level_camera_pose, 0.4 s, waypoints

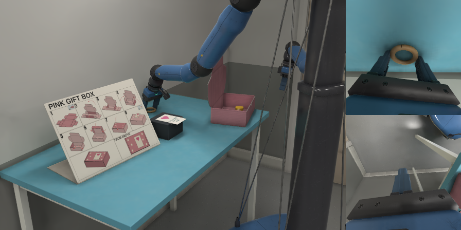R 590 629 2060, -17 99 0, -40 -7 -91, 0. L -136 681 1915, -24 93 29, -77 0 -64, 64. Base. Camera 697, -1 35 94, 100 2 0
R647657765483599500460493409000 L466670729476593529423500436064 B500500500

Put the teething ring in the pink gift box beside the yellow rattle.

L466668729476593529423500436058
